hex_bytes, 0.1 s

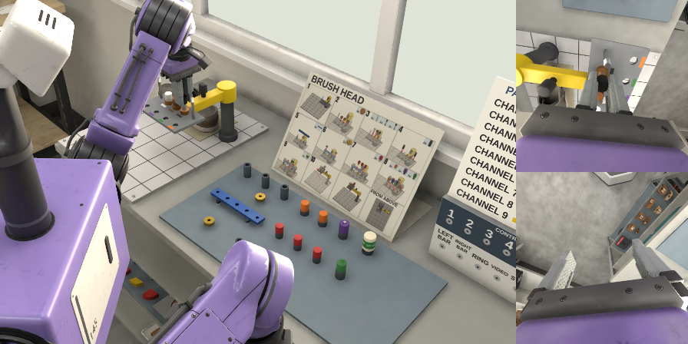R -4 668 402, 0 100 0, 3 0 100, 94. L -196 764 1312, 0 100 0, -74 0 -67, 18. Base. Camera 1001, 0 61 79, 100 0 0

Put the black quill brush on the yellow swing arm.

8008008008008008000007FF800821800800800FF5800800800
